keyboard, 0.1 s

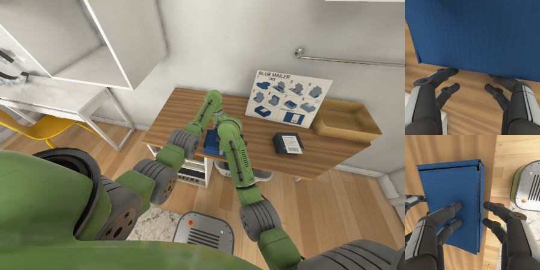R 106 644 383, 6 97 25, -21 26 -94, 40, tips 19 -28 147, 18 28 147, -18 27 147, -18 -31 147. L 123 680 533, 33 94 -8, -92 34 21, 50, tips 19 32 146, 18 -34 146, -18 -33 147, -18 33 147. Base. Camera 728, -3 81 59, 100 3 0

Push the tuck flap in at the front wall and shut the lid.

R> f5 s2 k2 x1 ring 0 1 -1 L> index 0 1 1
